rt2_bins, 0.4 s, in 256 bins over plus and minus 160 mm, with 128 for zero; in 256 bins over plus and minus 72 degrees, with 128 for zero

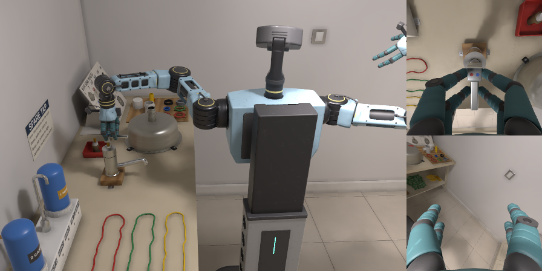R 265 -500 1353, 79 29 -53, 55 -72 42, 112, tips 19 -66 131, 19 66 131, -19 66 131, -19 -66 131. L 217 612 1040, 0 0 -100, 100 -8 0, 19, tips 19 18 130, 19 -17 131, -19 -12 131, -19 13 130. Base. Camera -1166 326 1808, 87 -6 -49, -7 -100 0

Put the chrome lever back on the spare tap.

0 128 128 128 128 128 128 0 128 128 128 128 128 128 128 128 128 128 128 128 128 128 121 128 128 128 245 128 129 129 128 128 128 128 128 128 128 128 128 128 128 128
